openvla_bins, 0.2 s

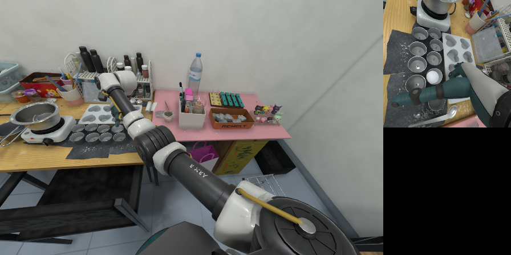R -343 -38 649, 9 80 59, -90 -18 39, 96, tips 95 -23 82, 20 42 63, 5 136 116, -14 115 119, -21 37 55. Base. Head -38 36. Camera 543, 13 -69 -72

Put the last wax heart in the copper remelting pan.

128 135 137 128 128 128 254 128 128 128 128 128 128 128 128 128 128 128 128 128 128 128 128 128 128 128 128
